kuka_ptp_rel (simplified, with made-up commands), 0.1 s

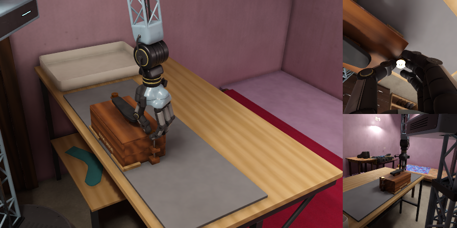R joints -17 59 -8 114 43 10 -15, 611 95 149, 2 0 -100, 96 -27 2, 21, tips 0 -21 175, 30 13 176, 0 24 179, -30 12 176. Torso joints 790. Camera 889 -1025 891, -16 85 -51, 98 20 2

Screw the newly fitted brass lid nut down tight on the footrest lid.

PTP_REL {A1 -1.75, A2 0.35, A3 -2.06, A4 -0.09, A5 4.70, A6 1.41, A7 8.00}
GRIP(6.5)
SET_thumb({thumb_x 0.0, thumb_y -1.5, thumb_z 1.0})
